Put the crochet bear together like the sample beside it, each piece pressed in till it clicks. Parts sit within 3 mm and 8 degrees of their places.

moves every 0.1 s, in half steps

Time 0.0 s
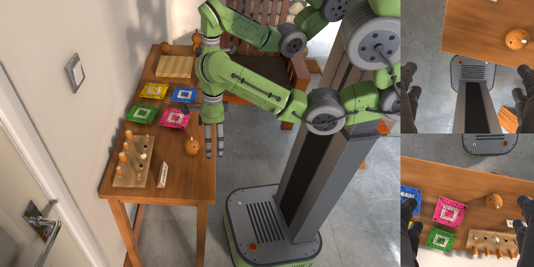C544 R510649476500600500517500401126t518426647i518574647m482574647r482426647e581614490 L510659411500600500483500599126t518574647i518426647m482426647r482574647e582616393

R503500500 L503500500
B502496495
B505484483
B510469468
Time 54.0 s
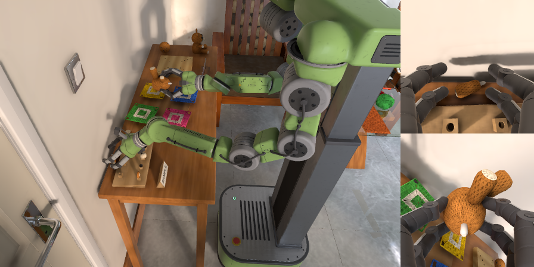C544 R465667497408522532498415553038t520470644i518525645m482522646r482470646e595660502 L417708431422563505506500600053t519535647i518465646m482466646r482534646e539668404

L492512501
L494510501
hold
L498504499m500499501
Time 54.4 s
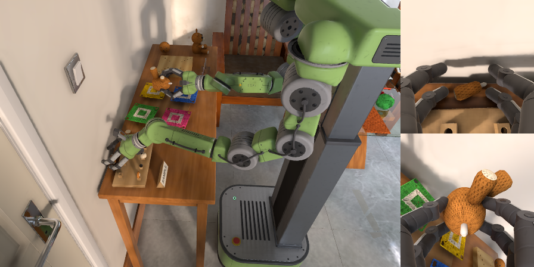C544 R465667497408522532498415553038t520470644i518525645m482522646r482470646e595660502 L416709431422562504506500600053t519535647i518466646m482465646r482535646e538668404

Li500499501
L498502499
Lr500501501
hold
L499502502500502503500i500498501
L499502504500502507500m500499500
L499502504501502508500
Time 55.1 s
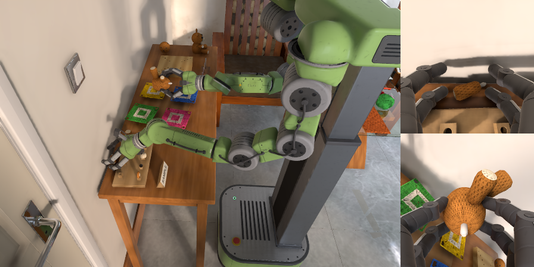C544 R465667497408522532498415553038t520470644i518525645m482522646r482470646e595660502 L416709432421561504506500600054t519535647i518465647m482465647r482534647e539668404

L499500504501500506500i500499501
L499500502499500504500
Lm500501500r500502500
Li500501500r500503500
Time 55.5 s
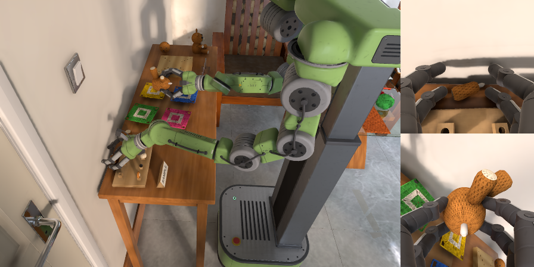C544 R465667497408522532498415553038t520470644i518525645m482522646r482470646e595660502 L416709432419558504505500600056t519535647i518463647m482464647r482534647e540669404

R501498498
L498500499500502500500t500497500i500504500m500503500r500498500
Lt500492500i500509499m500508500r500491500
Lt500499500i500502499m500502500r500498500
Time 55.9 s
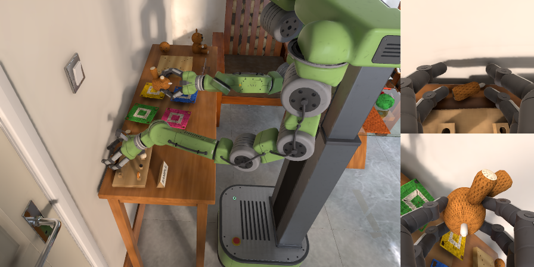C544 R465667497408522532498415553038t520470644i518525645m482522646r482470646e595660502 L416709432419558505506500600047t519530647i518467647m482468647r482531647e540669404

L499500502t500496499i500509498m500508499r500492499
Lt500492498i500514497m500513497r500488497
Lt500489498i500516497m500515497r500486497
Lt500491498i500512498m500512497r500488497
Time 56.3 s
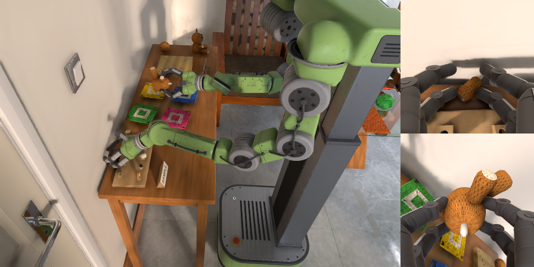C544 R465667497408522532498415553038t520470644i518525645m482522646r482470646e595660502 L416709432419558505506500600029t519523645i518478644m482478644r482521644e539669404

Lt500493499i500509499m500509498r500491498
Lt500504502i500494503m500495503r500506503
Lm500494503r500507503
Lm500493503r500508503
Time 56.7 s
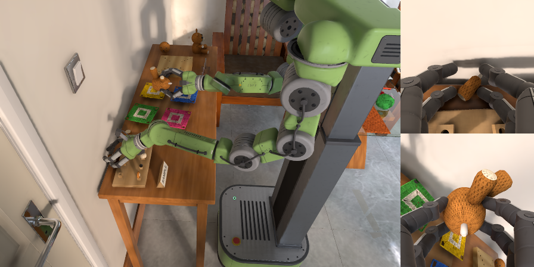C544 R465667497408522532498415553038t520470644i518525645m482522646r482470646e595660502 L416709432419558505506500600028t519523646i518479646m482477647r482523646e540669404

Lm500497501r500503501
Lr500502500
Lt500498500i500501501m500503500r500497500
Lt500492500i500507501m500509500r500491500
Lt500488501i500510501m500513500r500487500
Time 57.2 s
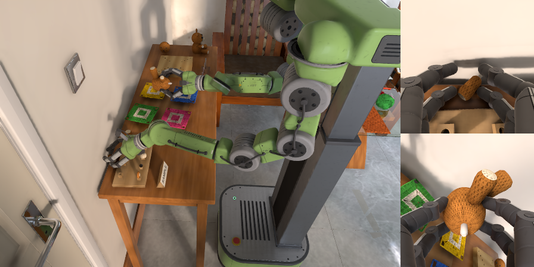C544 R465667497408522532498415553038t520470644i518525645m482522646r482470646e595660502 L416709432419558505506500600023t519519647i518481647m482480647r482520647e540669404

Lt500491500i500507500m500509499r500491499
Lt500499499i500505498m500507497r500493497
Lt500496496i500510494m500516493r500485493
Lt500490493i500518490m500524488r500476488
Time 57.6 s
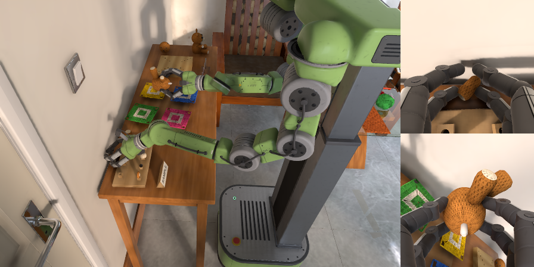C544 R465667497408522532498415553038t520470644i518525645m482522646r482470646e595660502 L416709432419558505506500600005t519512644i518492643m482482647r482519647e540669404

Lt500489494m500525488r500475488
Lt500494497i500509495m500524489
Lt500501501i500499501m500514495r500485494
Lt500508503i500490505m500504499r500496499
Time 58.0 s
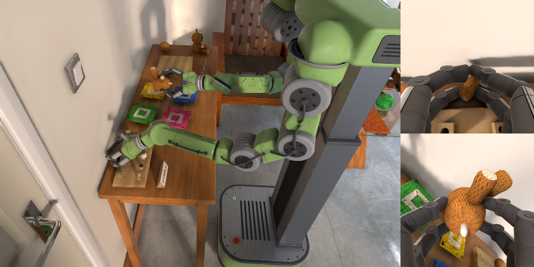C544 R465667497408522532498415553038t520470644i518525645m482522646r482470646e595660502 L416709432419559505507500600000t519509643i518496641m482483646r482518646e540669404

Rt498545478m500447453 Lt500509503i500488504m500503499r500497499
Lt500504501i500495502m500507498r500493498
Lt500493497i500509496m500517494r500483494
Lt500487495i500518492m500524490r500476490
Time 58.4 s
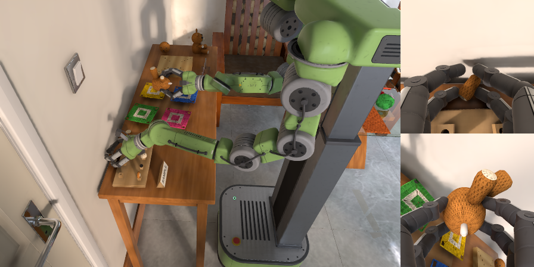C544 R465667497408522532498415553038t520470644i518524645m482522646r482470646e595660502 L416709432419558505506500600002t519511643i518493642m482483646r482518646e540669404

hold
Li500508496
Lt500501501i500499501m500514495r500485495
Lt500508503i500489504m500504499r500495499
Lt500509503i500488504m500503499r500496499
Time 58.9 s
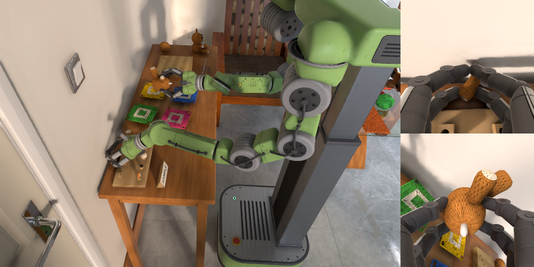C544 R465667497408522532498415553038t520470644i518524645m482522646r482470646e595660502 L416709432419558505507500600001t519511644i518494642m482483646r482518646e540669404

Lt500504501i500494502m500507498r500493498
Lt500494497i500508496m500516494r500483494
Lt500486495i500518492m500524490r500476490
hold
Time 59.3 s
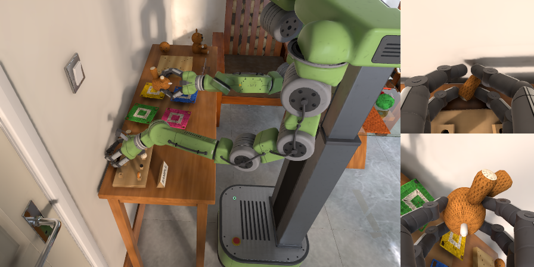C544 R465667497408522532498415553038t520470644i518524645m482522646r482470646e595660502 L416709432419558505507500600000t519509643i518495641m482483646r482517646e540669404

Lt500494498i500509496m500523490r500477490
Lt500501500i500499501m500514495r500486495
Lt500509502i500489504m500504499r500496499
Lt500509502i500489504m500503499r500497499
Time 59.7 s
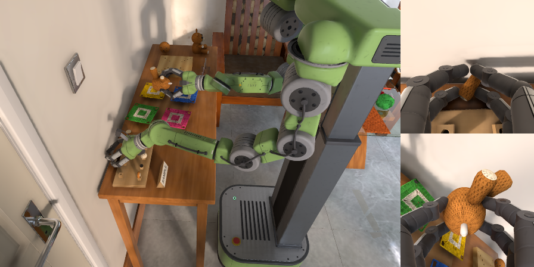C544 R465667497408522532498415553038t520470644i518524645m482522646r482470646e595660502 L416709432419558505507500600006t519513644i518491643m482483646r482518646e540669404

Lt500504501i500494502m500507498r500493498
Lt500493498i500509496m500517494r500483494
Lt500487495i500518492m500524490r500476490
Lr500477490
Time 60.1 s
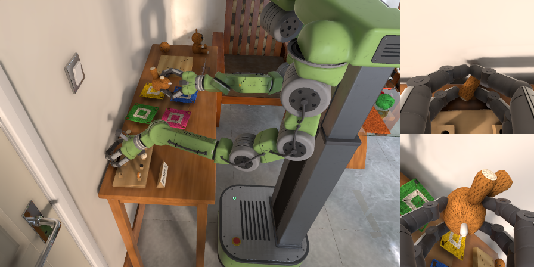C544 R465667497408522532498415553038t520470644i518524645m482522646r482470646e595660502 L416709432419558505507500600000t519509642i518497641m482483646r482517645e540669404

Li500508496
Lt500501501i500499501m500514495r500486495
Lt500508503i500489504m500504499r500496499
Lt500509503i500488504m500503499r500497499
Lt500504501i500494502m500507498r500493498
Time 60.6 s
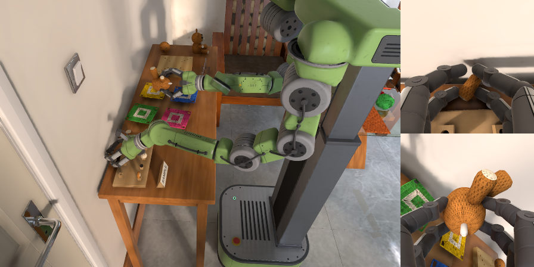C544 R465667497408522532498415553038t520470644i518524645m482522646r482470646e595660502 L416709432419558505506500600010t519515645i518489644m482482646r482518646e540669404

Lt500494497i500508496m500517493r500484494
Lt500486494i500518492m500524489r500477490
hold
Lt500494498i500509497m500523490
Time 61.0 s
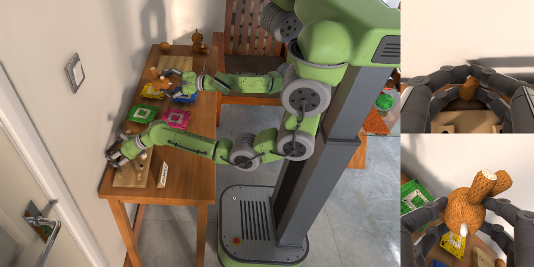C544 R465667497408522532498415553038t520470644i518524645m482522646r482470646e595660502 L416709432419558505507500600000t519508642i518497640m482483645r482517645e540669404

Lt500501501i500499501m500514495r500486495
Lt500509503i500489504m500504499r500496499
Lt500509503i500488504m500503499r500497500
Lt500504501i500494502m500507498r500493498
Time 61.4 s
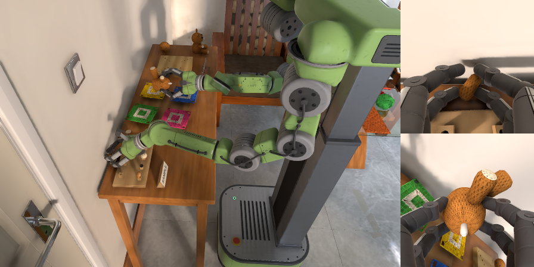C544 R465667497408522532498415553038t520470644i518524645m482522646r482470646e595660502 L416709432419558505506500600013t519516645i518488644m482482646r482518646e540669404

Lt500493498i500508497m500517494r500484495
Lt500486495i500518492m500524490r500477490
hold
Lt500494498i500509496
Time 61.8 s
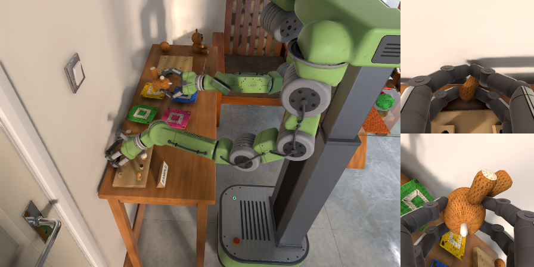C544 R465667497408522532498415553038t520470644i518524645m482522646r482470646e595660502 L416709432419558505506500600000t519508643i518497641m482483646r482517645e540669404

Lt500501501i500499501m500514495r500486496
Lt500509502i500489504m500504499r500497499
Lt500509502i500489504m500503499r500498500
Lt500504501i500494502m500507498r500493498
Lt500493498i500509496m500517494r500484494
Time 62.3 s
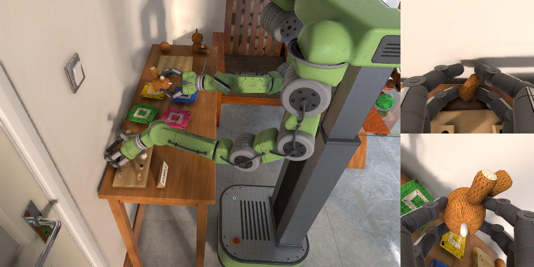C544 R465667497408522532498415553038t520470644i518524645m482522646r482470646e595660502 L416709432419558505506500600013t519516645i518487645m482482646r482518646e540669404

Lt500486495i500518492m500524490r500477490
Rm500447452 Lt500489495
Lt500494497i500508496
Lt500499500i500501500m500516494r500484495
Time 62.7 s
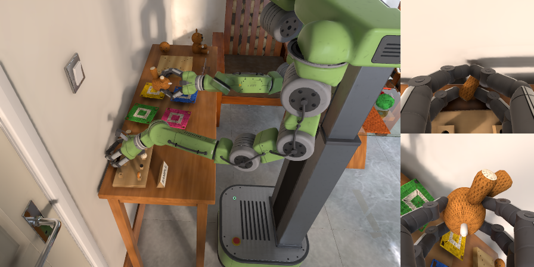C544 R465667497408522532498415553038t520470644i518524645m482522646r482470646e595660502 L416709432419558505506500600000t519508642i518497641m482483646r482517645e540669404

Lt500507503i500491504m500506499r500494499
Lt500509503i500488504m500503499r500498500
Lt500506502i500492503m500505499r500495499
Lt500496498i500505497m500515494r500486495
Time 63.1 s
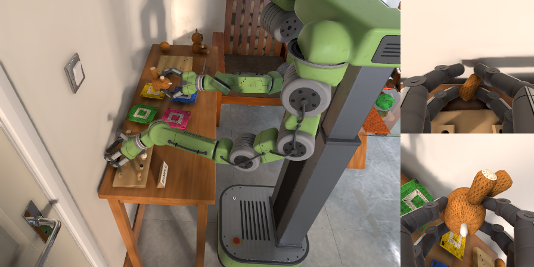C544 R465667497408522532498415553038t520470644i518524645m482522646r482470646e595660502 L416709432419558505506500600013t519516645i518487644m482482646r482518646e540669404

Lt500487494i500518492m500524489r500477490
hold
Lt500493497i500510495
Lt500500501i500501500m500516494r500485494
Lt500507503i500490504m500506498r500495499
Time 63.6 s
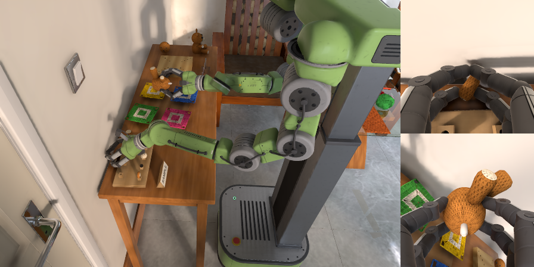C544 R465667497408522532498415553038t520470644i518524645m482522646r482470646e595660502 L416709432419558505506500600000t519509642i518497640m482483646r482516645e540669404

Lt500509503i500488505m500503499r500498500
Lt500506502i500491503m500505499r500496499
Lt500495498i500506498m500515495r500486495
Lt500486494i500518491m500524490r500477490
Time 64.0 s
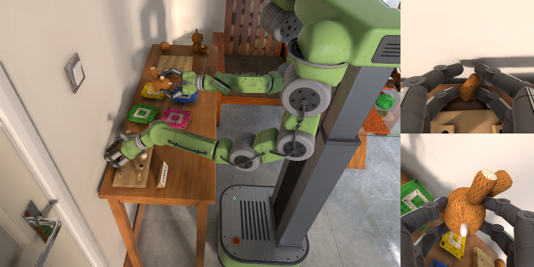C544 R465667497408522532498415553038t520470644i518524645m482522646r482470646e595660502 L416709432419558505506500600011t519515645i518488644m482482646r482517646e540669404

Li500517492
Lt500494497i500510495
Lt500501500i500501500m500516494r500485494
Lt500507503i500491504m500506498r500495499
Lt500509503i500488504m500503499r500498499
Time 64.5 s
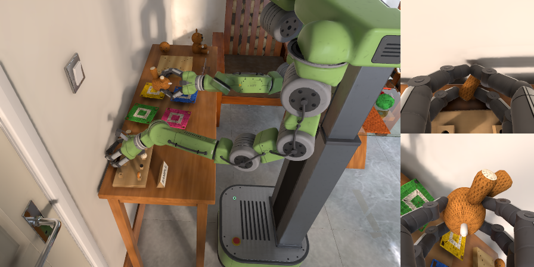C544 R465667497408522532498415553038t520470644i518524645m482522646r482470646e595660502 L416709432419558505506500600000t519511643i518495642m482483646r482517645e540669404

Lt500506502i500491503m500504499r500497499
L500498500t500496499i500504498m500514495r500487496
L503492500t500487495i500517492m500523490r500478491
L508484499t500487495i500517492m500524489r500477490
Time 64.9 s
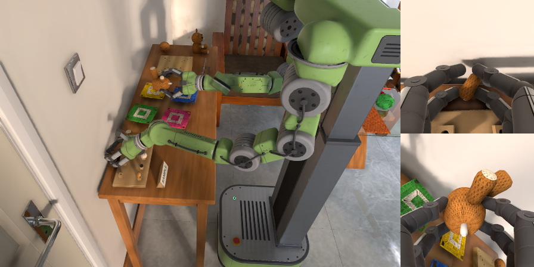C544 R465667497408522532498415553038t520470644i518524645m482522646r482470646e595660502 L416709432419558505506500600001t519510643i518494642m482483646r482517645e540669404

L513472499t500493497i500511495m500523490
L516458499t500498499i500504499m500517493r500483493
L518450498t500495498i500507497m500521491r500479491
L518446498
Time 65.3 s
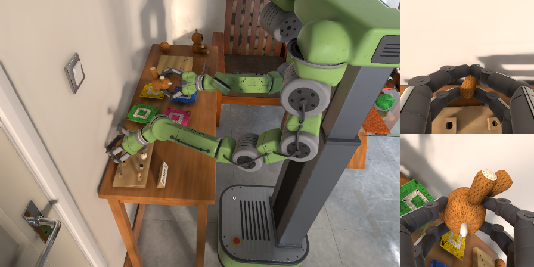C544 R465667497408522532498415553038t520470644i518524645m482522646r482470646e595660502 L419701432419558505506500600000t519509643i518497641m482485645r482515645e543668403

L516452499
L510466500
L507480500
Lt500496498i500506497m500520491r500480492
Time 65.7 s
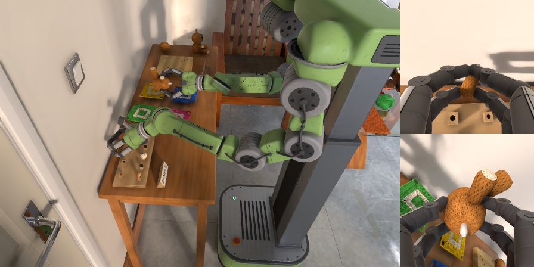C544 R465667497408522532498415553038t520470644i518524645m482522646r482470646e595660502 L421694432419558505506500600000t519508643i518497641m482485645r482515645e544667403

Lt500503500i500497501m500510496r500490496
Lt500509503i500488505m500501500r500499500
hold
Lt500501501i500498501m500508497r500492497
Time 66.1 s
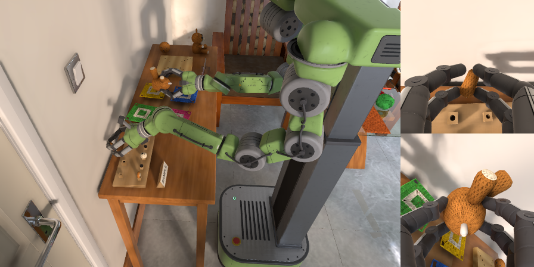C544 R465667497408522532498415553038t520470644i518524645m482522646r482470646e595660502 L421694432419558505506500600012t519516645i518488645m482484646r482517646e544667403

L501498498t500490496i500513494m500518492r500482492
Lt500487494i500518491m500522490r500478490
Lt500491496
L503498500t500497499i500504498m500516493r500483493
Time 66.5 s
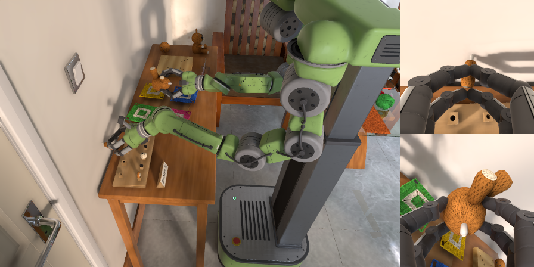C544 R465667497408522532498415553038t520470644i518524645m482522646r482470646e595660502 L421694432419558505506500600000t519508642i518497641m482495641r482506641e544667403

Rm500447451 Lt500502501i500497502m500500501r500500501
Lt500508504i500490506m500492505r500509505
Lt500504504i500493506m500494505r500505505
Li500495504m500496503
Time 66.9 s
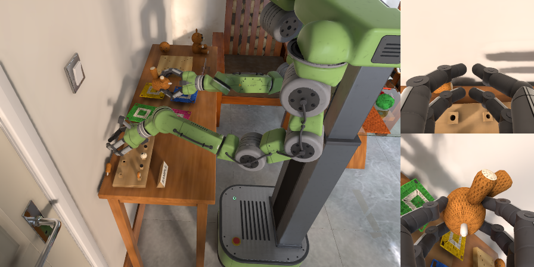C544 R465667497408522532498415553038t520470644i518524645m482522646r482470646e595660502 L421694432419558505506500600009t519514646i518490646m482489646r482512646e544667403

Lt500497501i500499501
Lt500497499i500506498m500506498r500495498
Lt500490496i500515494m500515494r500485494
Lt500499500i500499500m500500501r500500501
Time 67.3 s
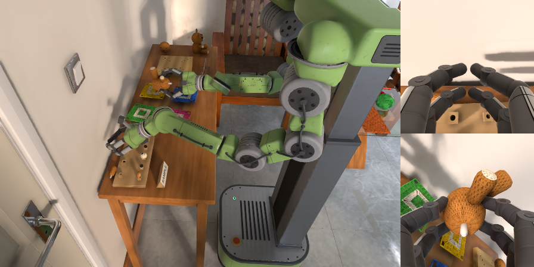C544 R465667497408522532498415553038t520470644i518524645m482522646r482470646e595660502 L421694432419558505506500600000t519509645i518494645m482494645r482507645e544667403

L502498497t500508502i500488503m500489503r500511503
L503498492t500523503i500473504m500475503r500525503
L504498484t500531501i500467501m500467501r500532500
L505498476t500525499i500473499m500473499r500527499
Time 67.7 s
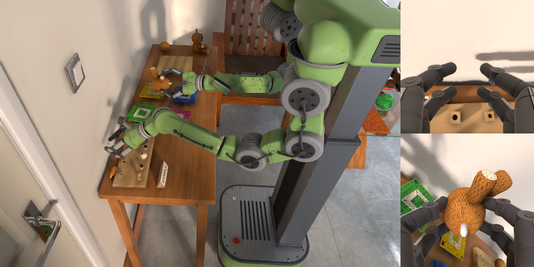C544 R465667497408522532498415553038t520470644i518524645m482522646r482470646e595660502 L421694431419558505506500600042t519530648i518472648m482472648r482528648e545667402

L506500467
L508498461t500505499
L508498459
L508498459
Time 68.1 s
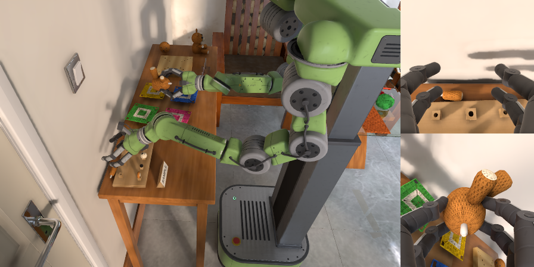C544 R465667497408522532498415553038t520470644i518524645m482522646r482470646e595660502 L423694423419558505506500600071t519543647i518456647m482457647r482544647e547668400

L507498463
L507498470
L505500479
L505500486
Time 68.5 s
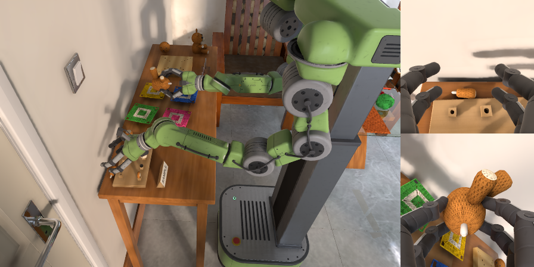C544 R465667497408522532498415553038t520470644i518524645m482522646r482470646e595660502 L423694417419558505506500600072t519544646i518456647m482456647r482544647e549668398

hold
hold
hold
L500500500501500496500t500495500i500505500m500505500r500495500
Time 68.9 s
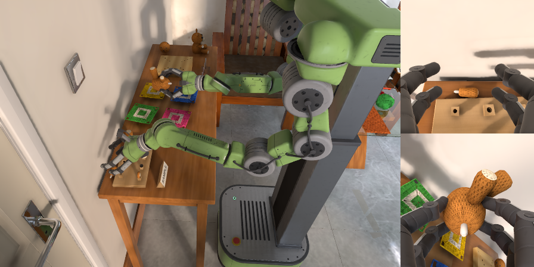C544 R465667497408522532498415553038t520470644i518524645m482522646r482470646e595660502 L424694416419558505506500600071t519543646i518456647m482456647r482544647e549668398

L498504499500500490500
L493512500498500482500
L488518499499500474500t500488499i500517498m500517498r500483498
L487522498498500469500t500499500i500501500m500501500r500499500
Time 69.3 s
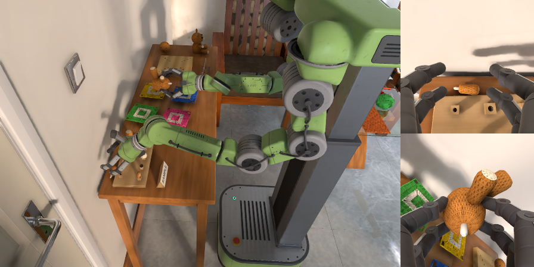C544 R465667497408522532498415553038t520470644i518524645m482522646r482470646e595660502 L422697416428569505506500600050t519534646i518467646m482468646r482533646e543666399

L487524498497502466500t500502500
L486528499497502466500
L486530499498500469500
L487532501500500480500
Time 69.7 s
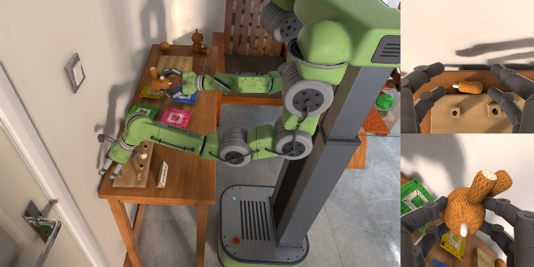C544 R465667497408522532498415553038t520470644i518524645m482522646r482470646e595660502 L419704416446584503507500600061t519538646i518462647m482462647r482538647e530660401

L490530500
L494526501
L496516499500500500500
L497508500
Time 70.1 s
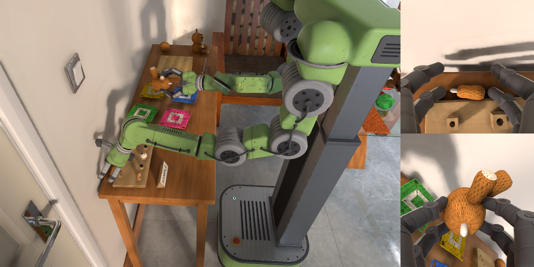C544 R465667497408522532498415553038t520470644i518524645m482522646r482470646e595660502 L417709416447585504507500600061t519538646i518462647m482462647r482538647e527659401

L498504499
L500504500
hold
hold
Rt498545479m500447450 L503502500499500494500
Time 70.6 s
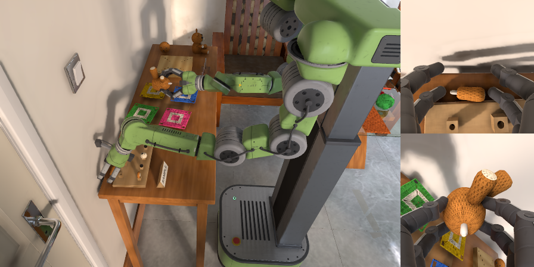C544 R465667497408522532498415553038t520470644i518524645m482522646r482470646e595660502 L417710416447585504507500600061t519538646i518462647m482462647r482538647e526659401

L503504500499500492500
hold
L506502499500500497500
L506502499
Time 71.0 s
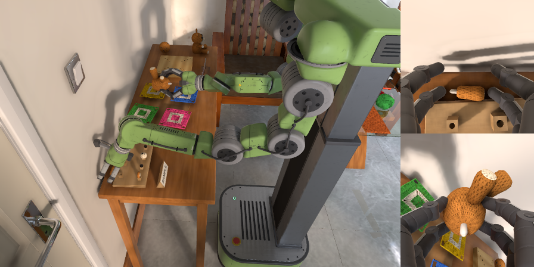C544 R465667497408522532498415553038t520470645i518524645m482522646r482470646e595660502 L417710416451587504507500600061t519538646i518462647m482462647r482538647e524658402

hold
Lt500497500i500503500m500503500r500497500
L503500500t500495500i500505500m500505500r500495500
L503498500i500505500
Lt500495500i500505500m500505500r500495500
